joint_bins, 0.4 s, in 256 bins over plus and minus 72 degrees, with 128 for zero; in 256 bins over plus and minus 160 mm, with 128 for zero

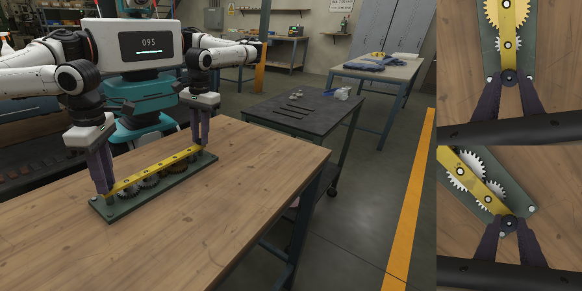R joints 74 57 -71 100 -97 97 -6, 468 -310 75, 0 0 -100, 73 -68 0, 27. L joints 87 16 -88 98 -93 92 6, 420 16 75, 0 0 -100, -97 -25 0, 27. Torso joints 379. Base. Camera 1001 -416 443, -66 58 -48, 66 76 2

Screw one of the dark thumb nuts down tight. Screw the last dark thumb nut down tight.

125 128 132 128 127 130 213 0 129 128 127 128 129 127 43 0 128 128 128 128
